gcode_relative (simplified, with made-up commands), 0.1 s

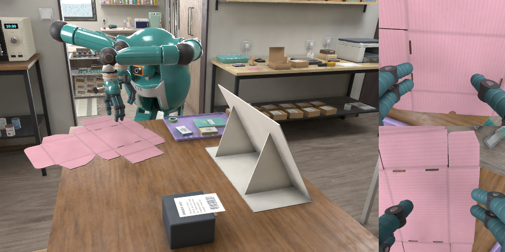R 426 -21 123, 7 -5 -100, -78 63 -8, 72, tips 0 -45 145, 12 44 146, -12 44 146. L 573 11 115, 2 2 -100, -63 -77 -3, 72, tips 0 45 145, 12 -44 146, -12 -44 146. Base. Camera 1648 544 545, -91 -18 -38, -20 98 2

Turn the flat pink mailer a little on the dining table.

T1 G91 G1 X0.9 Y-0.4 Z-17.0 A0.0 B0.0 C0.0 S72.8
T2 G91 G1 X0.9 Y-0.3 Z-15.9 A0.0 B0.0 C0.0 S72.5
